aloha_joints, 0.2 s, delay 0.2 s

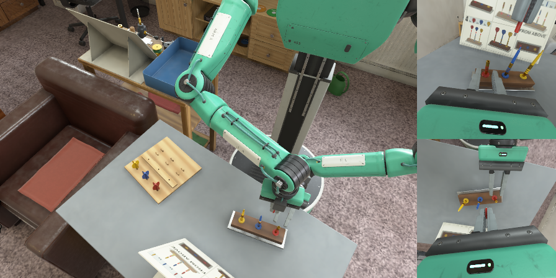R joints 58 12 -78 81 58 -90 -120, 579 21 178, 1 0 -100, -11 99 0, 5. L joints 40 23 -104 87 -43 -73 -64, 559 58 62, 96 -9 -26, -10 -100 0, 26. Torso joints 843. Base. Camera 992 -23 1012, -55 -23 -80, -39 92 0
[0.703, 0.402, -1.819, 1.511, -0.748, -1.268, -1.112, 0.23, 1.018, 0.202, -1.355, 1.419, 1.013, -1.568, -2.091, 0.05, 0.843, 0.000, 0.000, 0.000]

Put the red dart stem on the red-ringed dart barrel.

[0.703, 0.402, -1.819, 1.511, -0.748, -1.268, -1.112, 0.23, 1.007, 0.115, -1.436, 1.256, 1.016, -1.443, -2.473, 0.00, 0.843, 0.000, 0.000, 0.000]
